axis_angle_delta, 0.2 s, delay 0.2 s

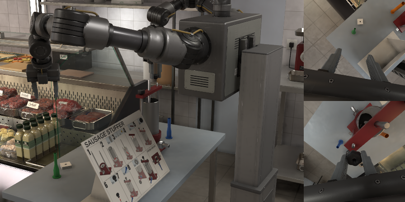R 471 -208 363, 0 0 -100, 41 91 0, 32. L 550 416 411, 24 -28 -93, -76 -65 0, 60. Base. Camera -587 1459 842, 52 -80 -29, -84 -54 0

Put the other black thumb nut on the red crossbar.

right position: -0.1 0.0 -0.5; rotation: -0.08 0.82 0.57 0.2; gripper: 0.0
left position: -0.1 0.0 0.1; rotation: 0.06 -0.99 -0.15 0.1
base: 0.0 0.0 0.0
